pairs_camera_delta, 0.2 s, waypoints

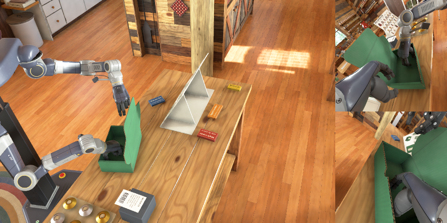R -277 232 1517, 9 75 65, 63 -55 55, 47, tips 15 15 124, 24 76 125, 6 77 125, -10 40 66, -22 39 60. L -243 -1 1544, 8 79 60, -32 -55 77, 32, tips 15 -23 124, 23 -70 125, 6 -70 125, -10 -41 63, -22 -40 58. Base. Camera 1169, -9 -75 -66

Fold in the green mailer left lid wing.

R: position x=-2 y=+11 z=+11 rotation rx=-0.8 ry=-1.1 rz=+0.6 grip=-1 thumb thumb_x=-2 thumb_y=+4 thumb_z=+0 index index_x=+1 index_y=+5 index_z=+1 middle middle_x=+0 middle_y=+1 middle_z=+1 ring ring_x=+0 ring_y=+0 ring_z=+0 little little_x=+0 little_y=+0 little_z=+0 | L: position x=+3 y=-28 z=-14 rotation rx=-4.4 ry=-13.6 rz=-6.8 grip=+1 thumb thumb_x=+0 thumb_y=+0 thumb_z=+0 index index_x=+0 index_y=+0 index_z=+0 middle middle_x=+0 middle_y=-1 middle_z=+0 ring ring_x=+0 ring_y=+0 ring_z=+2 little little_x=+0 little_y=+0 little_z=+0 | base forward=+0 left=+0 turn_left=+0.0
